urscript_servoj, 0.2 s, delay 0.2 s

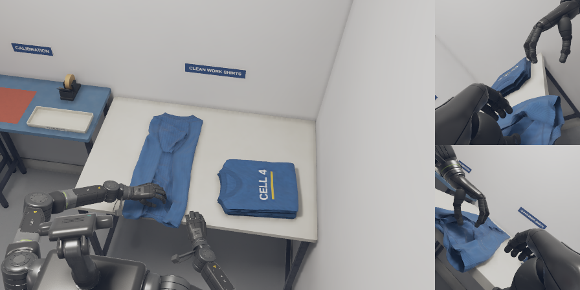R joints -1 49 -31 117 -21 -22 64, 445 -195 877, 57 22 -79, 74 28 61, 59, tips 15 10 124, 21 84 125, 4 84 125, -13 85 122, -28 87 109. L joints 67 23 -100 64 -6 23 74, 544 -37 860, 17 -50 -85, -27 81 -53, 34, tips 15 -22 125, 21 -71 126, 4 -71 125, -12 -72 122, -28 -74 109. Torso joints 350. Base. Camera -436 -375 2444, 65 6 -76, 14 -99 4
servoj([-0.0220, 0.8543, -0.5484, 2.0337, -0.3719, -0.3828, 1.1102]) # right
rq_move(97) # right
set_thumb([0.015, 0.010, 0.124]) # right
set_index([0.021, 0.084, 0.125]) # right
set_middle([0.004, 0.084, 0.125]) # right
set_ring([-0.013, 0.085, 0.122]) # right
set_little([-0.028, 0.087, 0.109]) # right
servoj([1.1777, 0.3977, -1.7469, 1.1252, -0.1084, 0.4065, 1.2868]) # left
rq_move(165) # left
set_thumb([0.015, -0.022, 0.125]) # left
set_index([0.021, -0.071, 0.126]) # left
set_middle([0.004, -0.071, 0.125]) # left
set_ring([-0.012, -0.072, 0.122]) # left
set_little([-0.028, -0.074, 0.109]) # left
set_torso([0.350])
set_base([0.000, 0.000, 0.0000])

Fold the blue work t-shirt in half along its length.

set_middle([0.004, 0.085, 0.125]) # right
set_ring([-0.013, 0.084, 0.122]) # right
set_little([-0.027, 0.087, 0.109]) # right
servoj([1.1477, 0.3802, -1.7118, 1.1014, -0.1059, 0.4146, 1.2556]) # left
rq_move(156) # left
set_thumb([0.015, -0.020, 0.125]) # left
set_index([0.021, -0.073, 0.125]) # left
set_middle([0.004, -0.074, 0.125]) # left
set_ring([-0.012, -0.074, 0.122]) # left
set_little([-0.028, -0.076, 0.109]) # left
set_base([0.000, 0.000, -0.0001])
